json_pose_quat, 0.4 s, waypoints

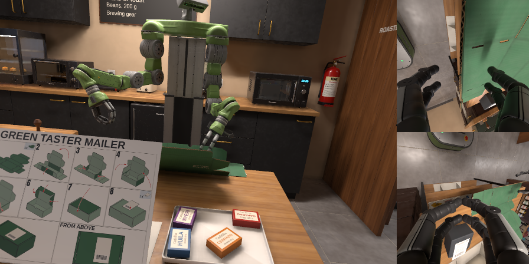R 501 -299 929, 8 50 -86, -4 87 50, 0, tips 19 -8 146, 18 5 146, -18 5 146, -18 -8 146. L 512 183 831, 35 -42 -84, 92 0 38, 91, tips 18 54 147, 18 -53 147, -18 -53 147, -18 53 147. Base. Camera 1629 186 1243, -96 -4 -28, -6 100 8
{"right": {"position": [0.501, -0.299, 0.929], "rotation": [0.044, -0.011, 0.965, 0.259], "gripper": 0.000, "thumb": [0.019, -0.008, 0.146], "index": [0.018, 0.005, 0.146], "middle": [-0.018, 0.005, 0.146], "ring": [-0.018, -0.008, 0.146]}, "left": {"position": [0.512, 0.183, 0.831], "rotation": [0.285, 0.706, 0.648, -0.014], "gripper": 0.091, "thumb": [0.018, 0.054, 0.147], "index": [0.018, -0.053, 0.147], "middle": [-0.018, -0.053, 0.147], "ring": [-0.018, 0.053, 0.147]}, "base": [0.000, 0.000, 0.000]}

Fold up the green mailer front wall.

{"right": {"position": [0.501, -0.300, 0.930], "rotation": [0.049, -0.009, 0.964, 0.260], "thumb": [0.019, -0.005, 0.144], "index": [0.018, 0.002, 0.145], "middle": [-0.018, 0.001, 0.144], "ring": [-0.018, -0.003, 0.145]}, "left": {"position": [0.510, 0.179, 0.831], "gripper": 0.095, "thumb": [0.018, 0.055, 0.147], "index": [0.018, -0.056, 0.147], "middle": [-0.018, -0.055, 0.147], "ring": [-0.018, 0.055, 0.147]}, "base": [0.000, 0.002, 0.000]}
